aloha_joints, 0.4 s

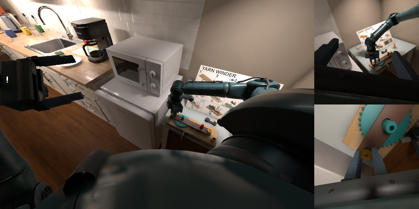R joints 49 61 -72 105 67 -78 -35, 403 -310 882, -1 -1 -100, -98 21 0, 22. L joints 35 10 -1 113 97 -89 126, 413 51 1260, -2 -100 -7, -92 4 -38, 110. Torso joints 494. Base. Head -28 49. Camera 99 -36 1419, 59 -31 -75, -46 -89 0
[0.613, 0.171, -0.020, 1.980, 1.700, -1.554, 2.197, 1.00, 0.855, 1.072, -1.258, 1.828, 1.162, -1.353, -0.607, 0.20, 0.494, 0.000, 0.000, 0.000, -0.480, 0.849]

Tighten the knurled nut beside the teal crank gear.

[0.613, 0.171, -0.021, 1.980, 1.699, -1.554, 2.197, 1.00, 0.815, 1.062, -1.206, 1.827, 1.140, -1.379, -0.144, 0.15, 0.494, 0.000, 0.000, 0.000, -0.480, 0.849]
